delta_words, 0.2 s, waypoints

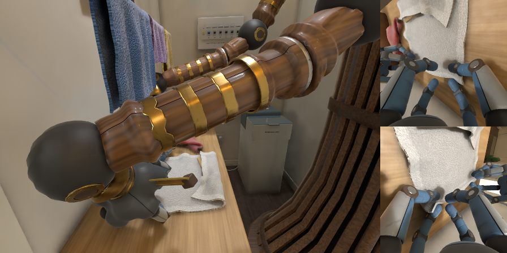R -126 312 529, 1 73 -68, -73 -46 -51, 24, tips 0 -24 174, 18 0 172, 0 19 172, -20 0 172. L -112 311 362, 3 75 67, 71 45 -54, 39, tips 0 28 178, 32 0 179, 0 -31 179, -30 -1 178. Base. Camera 1202, -1 36 93, 100 3 0

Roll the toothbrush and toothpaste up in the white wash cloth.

R right 2 down 2 away 1 open 13t500495505i509500507m500509507r492500507 L right 2 down 2 near 1 tipaway 0 close 7t500498500i496500500m500505500r504501500 B500500500
